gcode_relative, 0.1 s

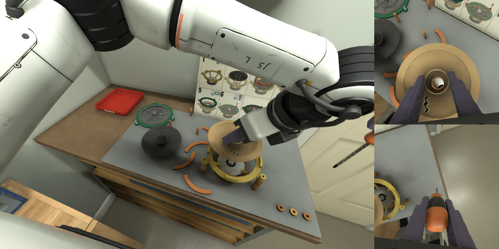R 416 -287 292, 0 0 -100, -48 -88 0, 29. L 435 -42 166, 37 29 -88, 63 -78 0, 43. Base. Head 15 45. Camera 148 20 477, 68 18 -71, 26 -97 0

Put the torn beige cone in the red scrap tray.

T1 G91 G1 X0.0 Y0.0 Z0.0 A0.0 B0.0 C0.0 S19.1
T2 G91 G1 X9.1 Y21.6 Z-0.9 A0.0 B0.0 C0.0 S40.7
